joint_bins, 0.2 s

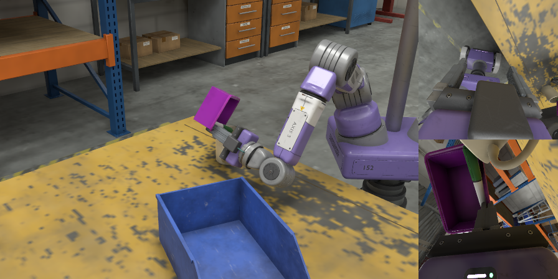R joints 9 50 -38 96 -81 97 91, 269 -587 144, -66 -72 21, 27 -49 -83, 2. L joints -37 33 -1 76 -16 84 40, 428 -41 241, 0 0 -100, 0 -100 0, 94. Torso joints 102. Camera 1383 -552 648, -90 -4 -43, -4 100 0

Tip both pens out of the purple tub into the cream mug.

119 124 124 143 124 131 163 0 128 128 128 128 128 128 128 255 128
